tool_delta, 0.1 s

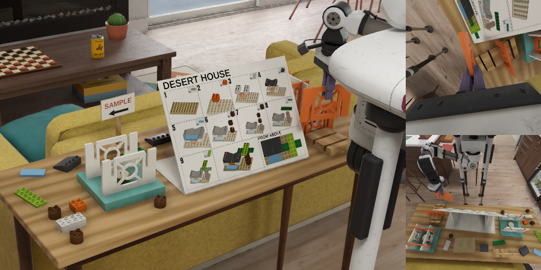R 371 728 1713, 0 100 1, -34 -1 94, 5. Camera 933, 2 45 89, 100 -4 0

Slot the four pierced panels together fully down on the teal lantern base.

R549486478501501513495
